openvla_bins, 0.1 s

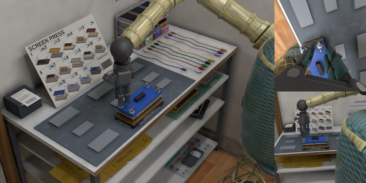R -61 24 1634, 0 81 59, -29 -57 77, 34. Base. Camera 1107, 0 -81 -59

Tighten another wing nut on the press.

133 123 131 128 97 104 77 128 128 128
